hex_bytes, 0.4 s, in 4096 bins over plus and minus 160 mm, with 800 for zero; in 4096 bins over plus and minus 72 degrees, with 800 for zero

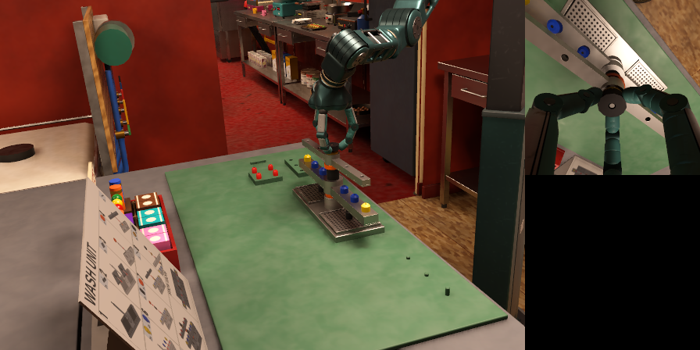R 129 422 1229, 0 100 0, 49 0 -87, 27, tips 0 -22 151, 19 11 151, -18 11 151. Base. Camera 1487, -3 37 93, 100 9 0

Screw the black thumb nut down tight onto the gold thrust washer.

7FD7FD8048047FE7A8C908007568378AE86A84775086C852800800800
